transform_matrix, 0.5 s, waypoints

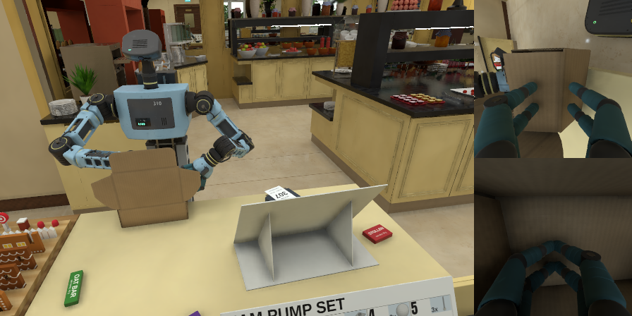R 424 -6 817, -1 8 -100, -14 99 8, 0, tips 18 -3 129, 19 6 130, -19 7 131, -19 -2 130. L 384 166 905, 10 -74 -67, -10 66 -74, 45, tips 19 31 131, 19 -31 131, -19 -30 131, -19 31 131. Base. Camera 1369 351 1491, -90 2 -44, 4 100 -3
right matrix: -0.990 -0.140 -0.007 0.424 -0.140 0.987 0.078 -0.006 -0.004 0.078 -0.997 0.817; gripper: 0.000; thumb: 0.018 -0.003 0.129; index: 0.019 0.006 0.130; middle: -0.019 0.007 0.131; ring: -0.019 -0.002 0.130
left matrix: -0.990 -0.097 0.103 0.384 -0.142 0.662 -0.736 0.166 0.003 -0.743 -0.670 0.905; gripper: 0.045; thumb: 0.019 0.031 0.131; index: 0.019 -0.031 0.131; middle: -0.019 -0.030 0.131; ring: -0.019 0.031 0.131
base: 0.000 0.000 0.000

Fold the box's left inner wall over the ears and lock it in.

right matrix: -0.990 -0.140 -0.007 0.424 -0.141 0.988 0.071 -0.007 -0.003 0.071 -0.997 0.807; thumb: 0.018 0.016 0.117; index: 0.019 -0.026 0.108; middle: -0.019 -0.024 0.109; ring: -0.019 0.028 0.108
left matrix: -0.990 -0.131 0.056 0.388 -0.143 0.895 -0.423 0.147 0.005 -0.426 -0.905 0.886; gripper: 0.046; index: 0.019 -0.032 0.131; middle: -0.019 -0.033 0.132
base: 0.000 0.000 -0.001
